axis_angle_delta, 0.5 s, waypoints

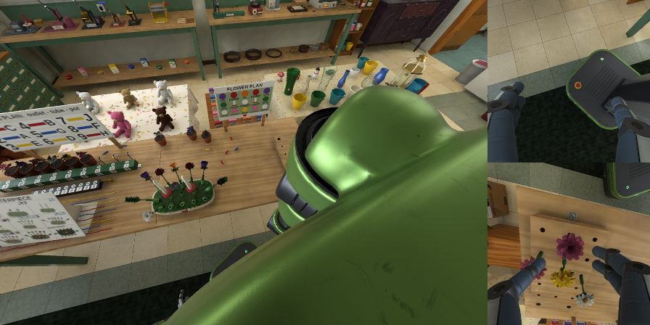R 172 -675 989, 15 -3 -99, 22 98 0, 70, tips 0 -44 146, 12 43 147, -12 43 147. L 159 230 707, 30 -34 -89, -78 -62 -3, 126, tips 0 75 145, 12 -74 147, -12 -74 147. Base. Head -42 57. Camera 98 -63 1811, 40 -35 -85, -67 -75 0

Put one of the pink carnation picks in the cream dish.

right position: 0.4 0.1 -4.0; rotation: -0.70 -0.71 0.08 0.3; gripper: 7.0; thumb: 0.0 0.0 0.0; index: 0.0 0.0 0.0; middle: 0.0 0.0 0.0
left position: 0.0 0.0 0.0
base: 0.0 0.0 0.0
